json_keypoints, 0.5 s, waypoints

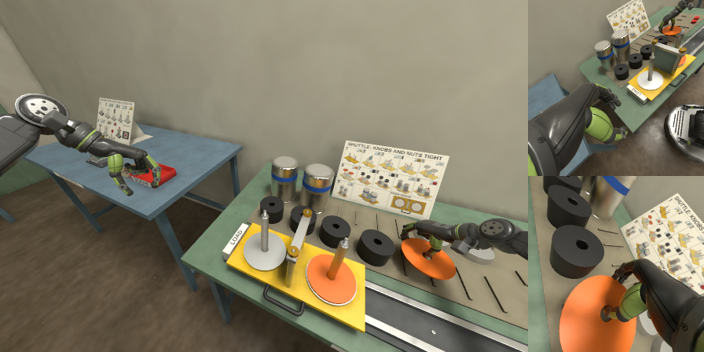R 484 -530 71, 5 1 -100, 94 33 5, 52, tips 15 12 124, 24 79 125, 7 79 125, -10 41 57, -21 40 52. L 478 321 336, -29 -19 -94, -70 71 7, 42, tips 15 -17 125, 24 -75 126, 7 -74 126, -10 -40 66, -22 -39 60. Base. Head 0 34. Camera 111 -1 621, 82 0 -57, 0 -100 0
{"right": {"points": [477.9, -530.8, 190.5, 449.7, -541.9, 68.9, 517.5, -517.9, 72.3], "thumb": [15.1, 12.3, 124.3], "index": [24.4, 79.3, 125.4], "middle": [6.7, 79.3, 125.1], "ring": [-9.6, 41.3, 57.1], "little": [-21.0, 40.2, 52.1]}, "left": {"points": [512.5, 343.5, 449.1, 456.2, 342.9, 338.7, 500.0, 299.0, 334.1], "thumb": [14.7, -17.2, 124.6], "index": [24.0, -74.6, 125.6], "middle": [6.5, -74.0, 125.9], "ring": [-10.0, -39.9, 65.7], "little": [-21.6, -38.7, 59.7]}, "base": [0.0, 0.0, 0.000], "head": [0.001, 0.600]}

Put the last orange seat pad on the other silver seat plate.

{"right": {"points": [478.4, -518.4, 299.4, 457.1, -526.7, 178.2, 511.0, -508.1, 180.9], "thumb": [17.1, 39.4, 119.1], "index": [22.8, 65.1, 123.5], "middle": [6.4, 66.0, 122.1], "ring": [-10.4, 42.0, 56.5], "little": [-21.3, 41.7, 50.7]}, "left": {"points": [540.5, 320.0, 426.5, 462.8, 299.2, 333.9, 503.3, 271.4, 320.2], "thumb": [14.7, -21.5, 124.6], "index": [22.9, -72.4, 125.4], "middle": [6.5, -72.7, 124.7], "ring": [-10.0, -39.9, 66.7], "little": [-20.6, -38.8, 59.7]}, "base": [0.1, -0.2, 0.001], "head": [0.003, 0.600]}
